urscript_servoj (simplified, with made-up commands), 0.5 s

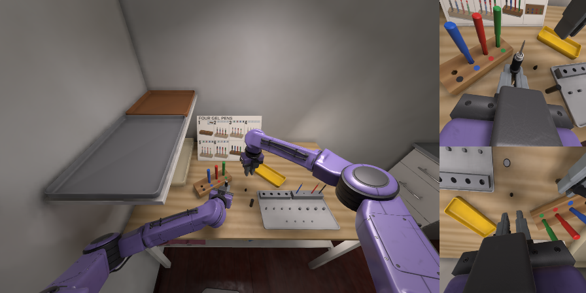R joints 94 19 74 65 -52 -94 -126, 609 -105 924, 0 0 -100, -31 95 0, 16. L joints 35 27 111 108 -32 75 -135, 546 3 871, 84 -21 -50, -24 -97 0, 11. Torso joints 766. Base. Camera 134 6 1491, 76 5 -65, 7 -100 0
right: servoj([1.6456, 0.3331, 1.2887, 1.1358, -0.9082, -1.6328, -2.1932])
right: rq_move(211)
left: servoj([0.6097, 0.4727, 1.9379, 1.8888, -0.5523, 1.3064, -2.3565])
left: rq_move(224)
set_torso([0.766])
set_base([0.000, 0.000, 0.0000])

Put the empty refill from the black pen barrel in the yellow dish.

right: servoj([1.7173, 0.2020, 1.1980, 0.9128, -0.3892, -1.8845, -1.5599])
left: servoj([0.6099, 0.4714, 1.9371, 1.8890, -0.5538, 1.3089, -2.3575])
left: rq_move(254)
set_base([0.000, 0.000, 0.0004])
